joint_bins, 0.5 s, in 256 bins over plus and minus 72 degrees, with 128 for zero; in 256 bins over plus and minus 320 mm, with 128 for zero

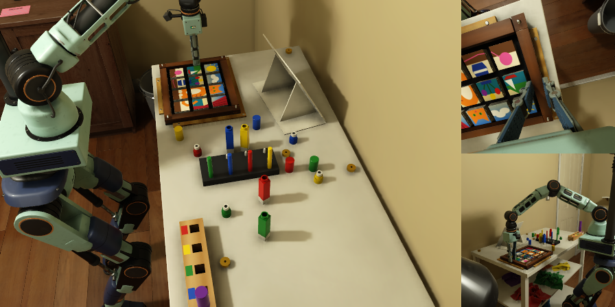R joints -24 59 38 77 -39 57 -111, 444 429 841, 0 0 -100, 0 100 0, 23. Torso joints 357. Base. Camera 385 -901 1730, 8 68 -73, 99 -17 -4

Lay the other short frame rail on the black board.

128 128 128 128 128 128 128 70 128 128 128 128
